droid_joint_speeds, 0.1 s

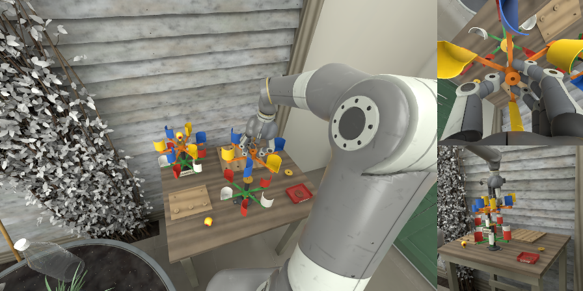R joints 31 14 30 104 -23 72 -85, 561 -18 308, 5 7 -100, 43 90 9, 25, tips 0 -21 175, 30 11 175, 0 28 180, -30 12 175. Torso joints 786. Base. Camera 23 153 841, 74 -3 -68, -4 -100 0

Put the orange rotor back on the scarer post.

[0.04, -0.31, 0.02, 0.43, 0.24, -0.20, -0.01, 0.93, 0.000, 0.000, 0.000, 0.000, 0.000, 0.000, 0.000, 0.000, 0.000, 0.000, 0.000, 0.000, 0.000, 0.000, 0.000, 0.00]
